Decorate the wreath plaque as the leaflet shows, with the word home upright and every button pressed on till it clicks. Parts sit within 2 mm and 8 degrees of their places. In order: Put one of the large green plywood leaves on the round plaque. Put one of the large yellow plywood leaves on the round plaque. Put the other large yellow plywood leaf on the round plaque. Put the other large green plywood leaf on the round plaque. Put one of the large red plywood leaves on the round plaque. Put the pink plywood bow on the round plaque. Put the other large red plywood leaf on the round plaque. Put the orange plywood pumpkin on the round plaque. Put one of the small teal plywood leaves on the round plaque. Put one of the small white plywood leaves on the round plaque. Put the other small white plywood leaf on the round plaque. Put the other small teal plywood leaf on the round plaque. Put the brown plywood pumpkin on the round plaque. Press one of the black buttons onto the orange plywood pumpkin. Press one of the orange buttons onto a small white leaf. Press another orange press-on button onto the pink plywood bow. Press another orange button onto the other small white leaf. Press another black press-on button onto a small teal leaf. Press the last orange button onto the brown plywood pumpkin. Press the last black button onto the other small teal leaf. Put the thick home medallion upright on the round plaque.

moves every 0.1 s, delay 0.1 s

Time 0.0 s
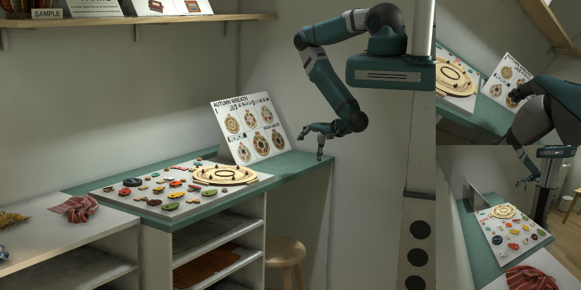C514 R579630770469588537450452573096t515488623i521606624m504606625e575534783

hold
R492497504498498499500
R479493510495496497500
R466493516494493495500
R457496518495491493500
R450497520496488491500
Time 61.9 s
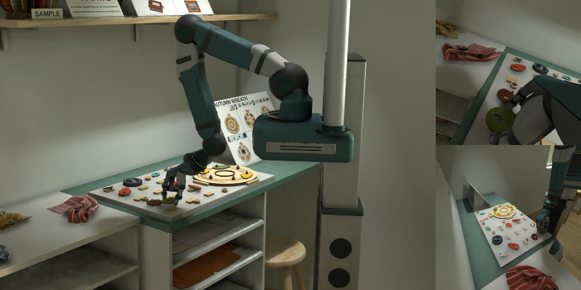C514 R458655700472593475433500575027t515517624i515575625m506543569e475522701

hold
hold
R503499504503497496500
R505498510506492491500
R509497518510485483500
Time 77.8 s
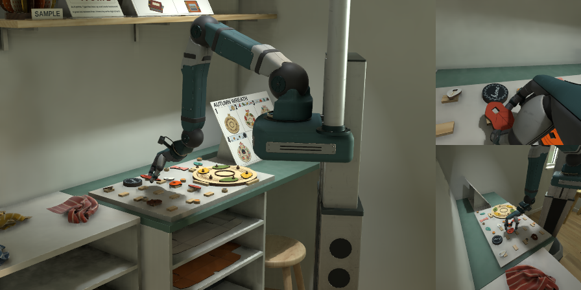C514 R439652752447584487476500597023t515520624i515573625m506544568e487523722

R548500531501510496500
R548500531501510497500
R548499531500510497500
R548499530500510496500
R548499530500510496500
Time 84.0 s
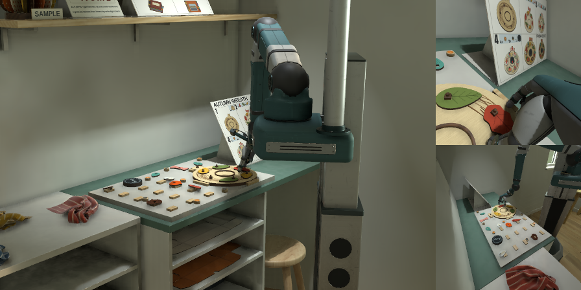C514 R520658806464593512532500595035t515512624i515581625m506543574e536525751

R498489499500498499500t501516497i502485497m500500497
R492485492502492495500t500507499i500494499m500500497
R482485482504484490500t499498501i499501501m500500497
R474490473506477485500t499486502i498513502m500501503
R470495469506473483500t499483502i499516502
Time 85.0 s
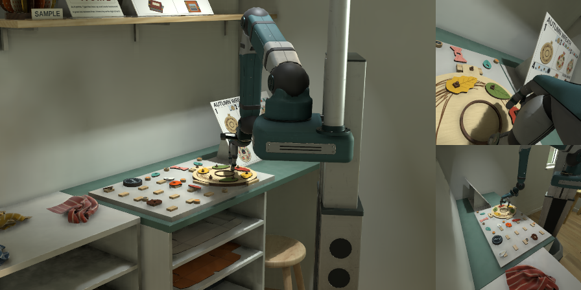C514 R509652792485598512489487598033t515514625i515580625m506543574e527517745

R499500498501498499500
R497500496501497498500
R492499492502493496500
R488499488503489493500
R486499484504486492500
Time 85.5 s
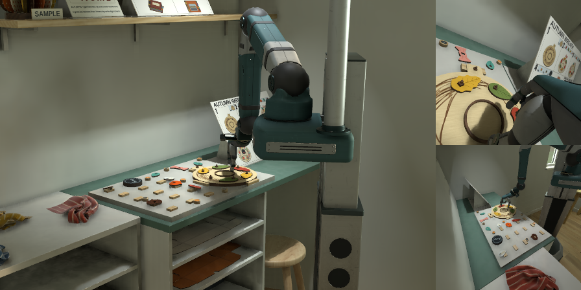C514 R507652791487598513484485598033t515514625i515580625m506543574e526517745

R485499483504485491500
R484499483505485491500
R484499483505485491500
R484500482505485491500
R484499482505485491500
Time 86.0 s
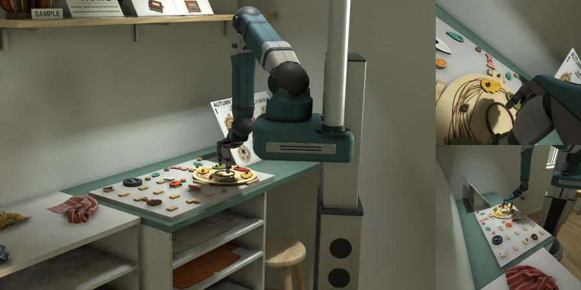C514 R501651782499598519456482588033t515514625i515580625m506543574e520516742

R484500481506485491500
R484500482506485492500
R484500482506485491500
R484499482506484491500
R484499481506484492500
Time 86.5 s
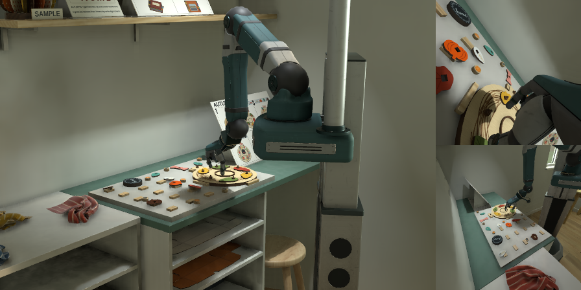C514 R493651774508595531431482571033t515514625i515580625m506543574e512516739

R484500482507485492500
R485500482507485492500
R485500482507485492500
R485500482507485492500
R485500482507485492500
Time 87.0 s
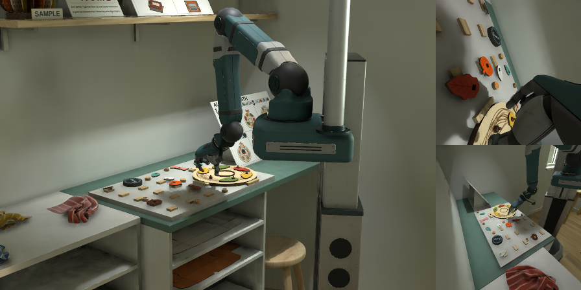C514 R486650765511588546412487546033t515514625i515580625m506543574e504517735

R485500481508484492500
R485500481508484492500
R486500482508485493500
R486500483508486494500
R489500486506489495500
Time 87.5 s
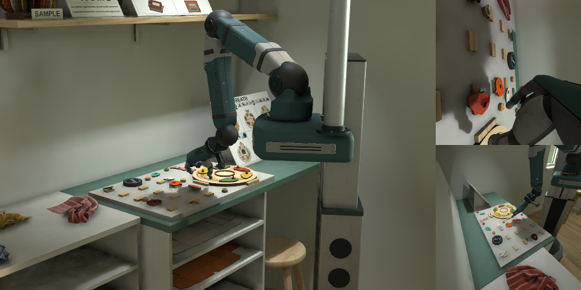C514 R479650756508579561402495519033t515514625i515580625m506543574e497519730

R492500490504492496500
R496500495502496498500
hold
hold
R500500500500500500500t501500500i500501500
Rt521512500i501515499m499500510
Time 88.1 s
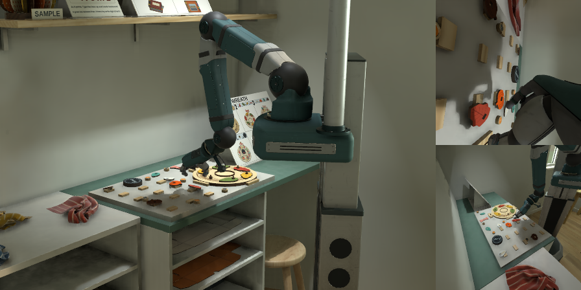C514 R475650752504574567400500507033t515514625i515580625m506543574e493520727

Rt546534490i504534493m498517538
Rt551555473i507547482m497564549
Rt529566458i508542477m499598522
Rt496560458i507525484m500589487
Rt484537474i505510492
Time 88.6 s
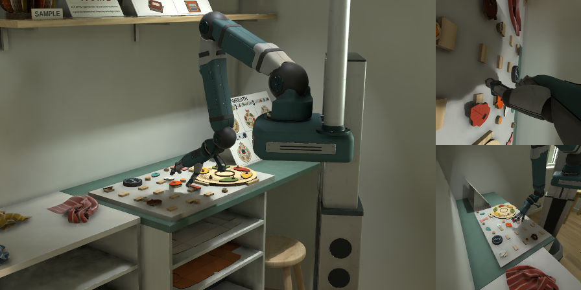C514 R475650752504574567400500506036t574578592i523634606m504623623e493520727

Rt494511492i502505495m500511492
Rt498496504i496489510m500487510
Rt495482512i491457525m499444521
Rt482470513i492424525m501407494
Rt469462505i496425510m502416460
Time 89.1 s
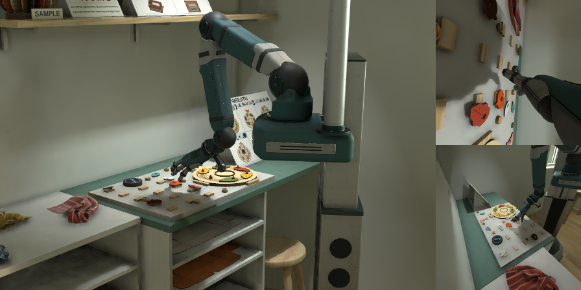C514 R475650752504574567400500506007t560589586i519612621m504610625e493520727

Rt468461493i500455500m502455455
Rt473459491i501482497
Rt474459491i500492498
Rt474459491i499493498m500499498
R499500500499501500500t474457490i499493499m500499498
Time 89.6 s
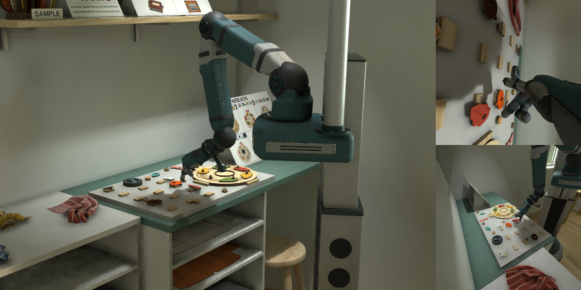C514 R475650752504574567400500506000t551587591i515560627m506544580e493520727

R498500501496503502500t476459491i498493499m500499498
R497499502492507504500t477458490i498493498m500499498
R494498505487512507500t475457489i498493498m500500498
R492497507482517509500t476457489i497494498
R491497508479520510500t476457489i496496498m500500499
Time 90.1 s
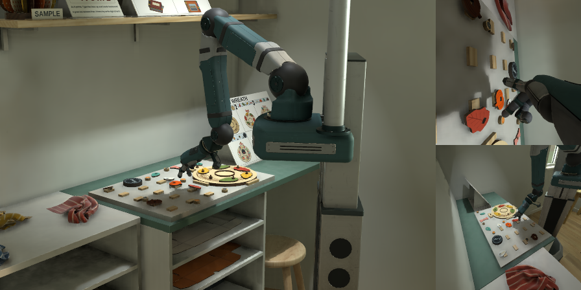C514 R474650753506584555402495520000t552587590i515562628m506543576e494518726

R491497508479522510500t478458490m500500499
R491498507479523510500t479458490i495496498
R492499507480523509500t478456488m500501499
R492498508481523509500t479458490
R493498507483521508500t479457489m500501499
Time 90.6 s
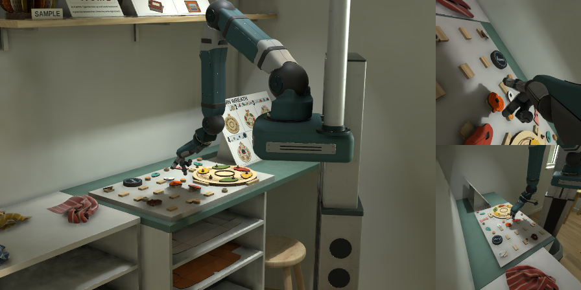C514 R469649755506598520417493555000t551587590i515563628m506543575e498511725

R495499504488516505500t480458490
R497500503493510503500t478456489
Rt479458489
R499500501499501500500t480458489
R500499500500500500500t478456489
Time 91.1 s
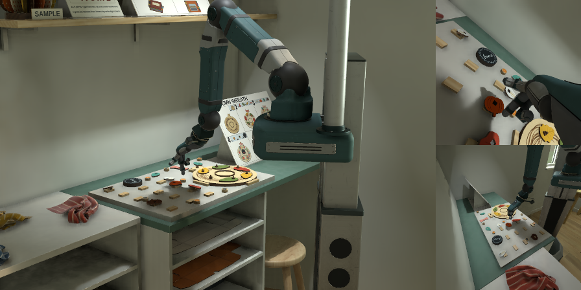C514 R467649756500600500433500574000t551587590i515563628m506544574e500510725

Rt478456489
Rt478457489
R500503500t480458490
R500510500t480458490i495494498
R500517500t478456488
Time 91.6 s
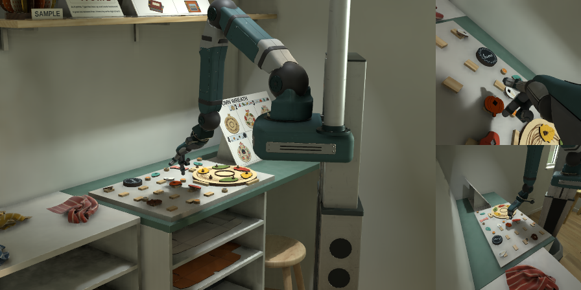C514 R467650756500600500433500574000t551587590i515563628m506544574e500510725

R500521499t479458490
R500520500t480458489i497494498
R500514500t480458490
R501507500t478457489i496494498
R503503500t479458489
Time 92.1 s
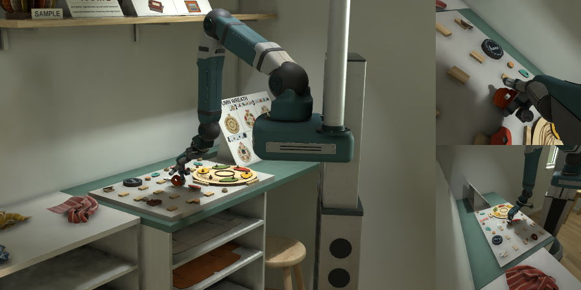C514 R467659756500600500433500574000t551587590i515563628m506544574e496518729

R505501500500501500500t480458489i495494498
R507500499t478457489
R508499500500502500500t478457489
R509500500500502500500t478457489i497494498
R510500500500502500500t480458490
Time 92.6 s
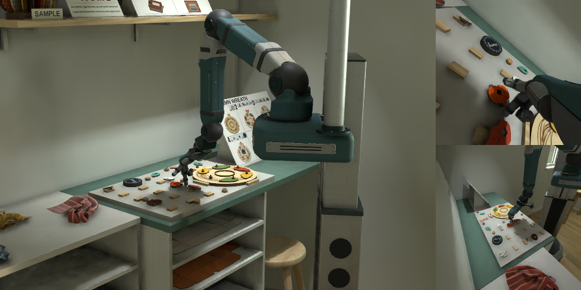C514 R469659756500600500434500575000t551587590i515563628m506544574e497519730

R510500499500502500500t480458490i496494498
R510500500500502500500t478456488i495494498
R511500500500502500500t479458490
R510500500500502500500t480458489
R509500500500502500500t480458490i496494498
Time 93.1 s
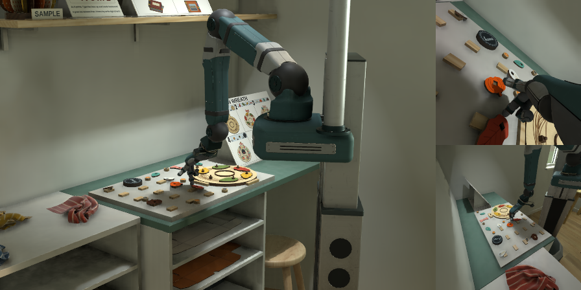C514 R475659756500600500438500578000t551587590i515563628m506544574e499518731

R508500500t478457489
R508500499500501500500t479458489i495494497
R506500500500501500500t480458489
R501498500t478457489
R497495501t478457489
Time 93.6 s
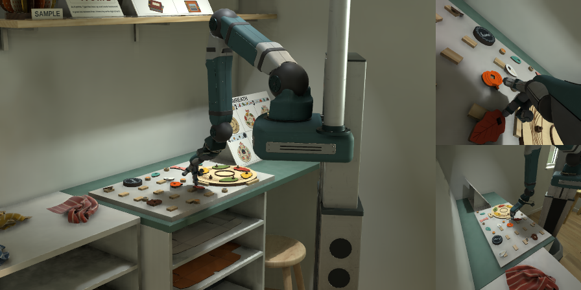C514 R479659756500600500439500580000t551587590i515563628m506544574e501518733

R498488500t478457489
R499482500t480458490
R500478500t480458490
R500480500t478456488
R500488500t479458490
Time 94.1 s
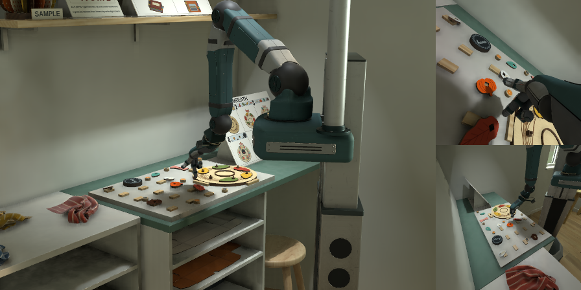C514 R478651756499600500439499579000t551587590i515563628m506544574e503512729

Rt480458489
Rt480458490
Rt478457489
R496500500500499500500t479458490
R486499502500497500500t480458489
R479499503500496500500t478457489
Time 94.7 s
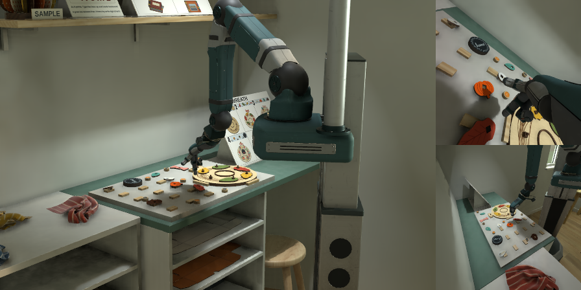C514 R477649756500600500439500579000t551587590i515563628m506544574e504509728

R485500502500497500500t478457489
Rt478457489
R499500500t480458490
Rt480458490
R499502500t478456488
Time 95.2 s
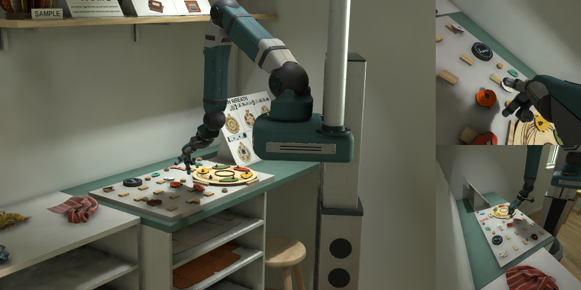C514 R472649757500600500436500577000t551587590i515563628m506544574e502509727

R500509500t479458490
R500517500t480458489
R500521500t480458490
R500519500t478457489
R500513500t479458490
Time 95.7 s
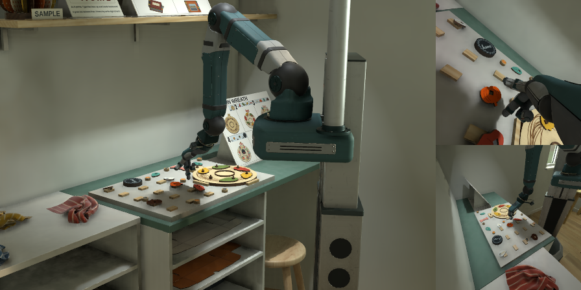C514 R472655757500600500436500577000t551587590i515563628m506544574e500515729

R501508499t480458489
R502503499t478457489
R505501498500501500500t478457489
R507500498t478457489
R509500497500501500500t480458490
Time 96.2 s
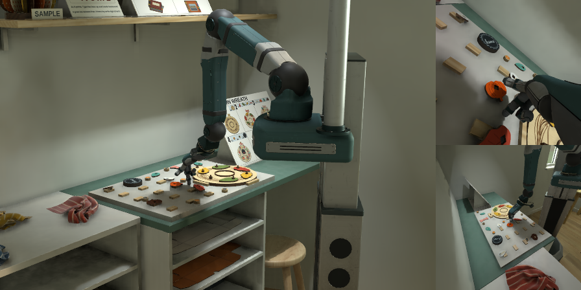C514 R472659757500600500436500577000t551587590i515563628m506544574e499518731

R509500497500501500500t480458490
R509500497500502500500t478456488
R509500497t479458490
R509500497t480458489
R507500498500501500500t480458490
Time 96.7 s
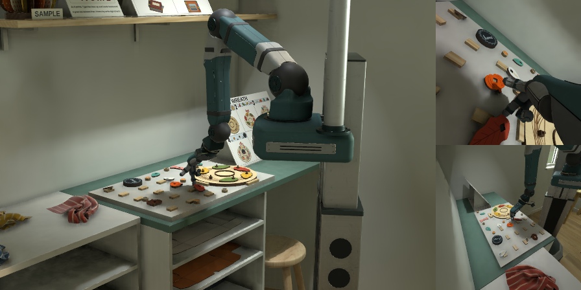C514 R477659755500600500438500579000t551587590i515563628m506544574e500518732

R505499499t478457489
R501498500t479458490
R498495501t480458489
R498489501t478457489
R500482500t478457489
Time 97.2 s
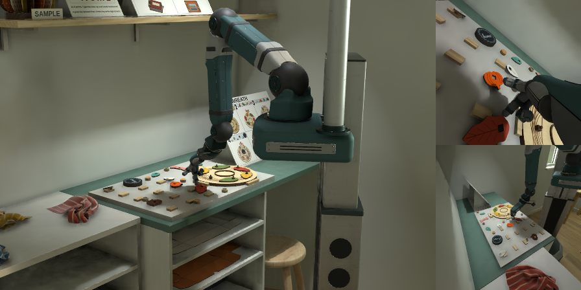C514 R479658755500600500439500579000t551587590i515563628m506544574e501517732

R500478500t478457489
R500479500t480458490
R500488500t480458490
R500496500t478456488
Rt479458490
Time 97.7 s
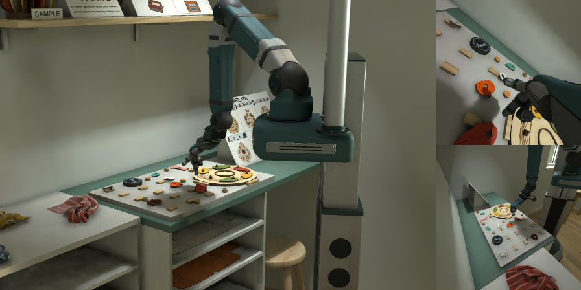C514 R479649755500600500439500579000t551587590i515563628m506544574e504509728

Rt480458489
R498500501t480458490
R491500505500499500500t478457489
R487500508500498500500t479458490
R490500505t480458489
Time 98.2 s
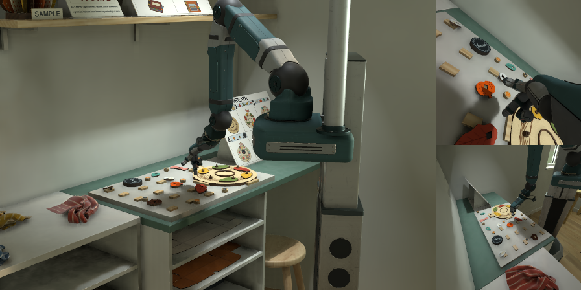C514 R477649755500600500439500579000t551587590i515563628m506544574e504509728

Rt478457489
Rt478457489
Rt478457489
R500502500t480458490
R500510501t480458490
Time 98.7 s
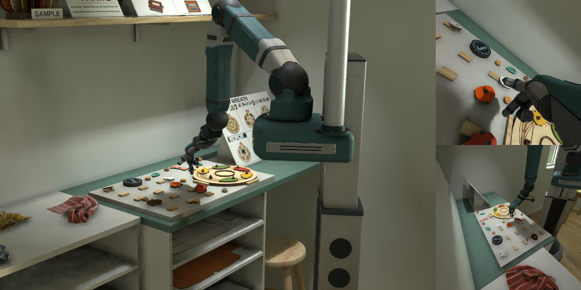C514 R475649757500600500438500578000t551587590i515563628m506544574e503509727

R500517501t478456488
R500521500t479458490
R500519500t480458489
R501514500t480458490
R501508499t478457489
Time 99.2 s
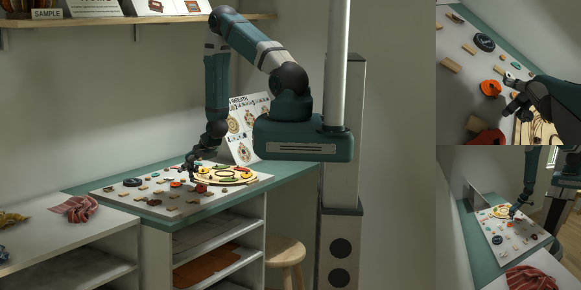C514 R475657757500600500438500578000t551587590i515563628m506544574e500516731

R502503499500500500500t479458490
R504501498t480458489
R506500497t478457489
R506499496500501500500t478457489
R506499496t478457489
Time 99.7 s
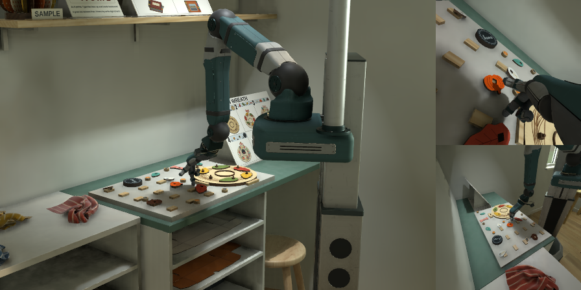C514 R476659756500600500438500578000t551587590i515563628m506544574e500518732

R507500496500501500500t480458490
R507500497t480458490
R507500497500501500500t478456488
R506500497t479458490
R504500498t480458489
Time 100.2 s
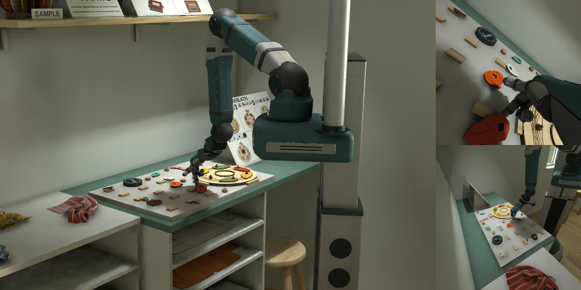C514 R480659754500600500439500579000t551587590i515563628m506544574e501518732

R500499500t480458490
R498495501t478457489
R498488501t479458490
R499482500t480458489
R500478500t478457489
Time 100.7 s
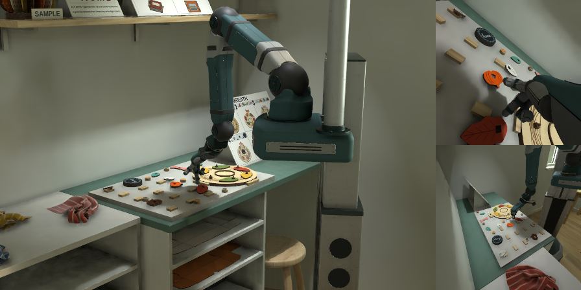C514 R480658754500600500439500579000t551587590i515563628m506544574e502516732

R500479500t478457489
R500488500t478457489
R500496500t480458490
Rt480458490
Rt478456488
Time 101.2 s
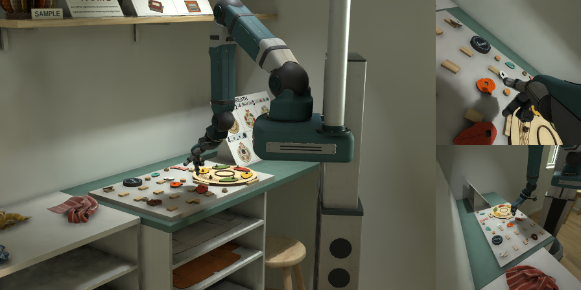C514 R480649754500600500439500579000t551587590i515563628m506544574e505508728

Rt479458489i497492497
Rt479458502i494501499
Rt478446519i495520499
Rt473423531i494531498
Rt473405534i495530496
Rt471398536i496525494
